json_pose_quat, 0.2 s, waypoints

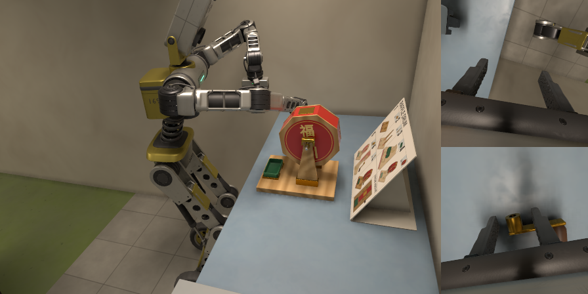R 495 92 16, 4 19 -98, 98 -19 0, 50. L 309 130 198, -2 0 -100, -99 11 2, 78. Base. Camera 425 -1307 808, -18 85 -49, 98 14 -11
{"right": {"position": [0.495, 0.092, 0.016], "rotation": [0.063, -0.768, -0.633, -0.075], "gripper": 0.050}, "left": {"position": [0.309, 0.130, 0.198], "rotation": [0.006, 0.667, -0.745, -0.007], "gripper": 0.078}, "base": [0.000, 0.000, 0.000]}

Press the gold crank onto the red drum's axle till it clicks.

{"right": {"gripper": 0.011}}
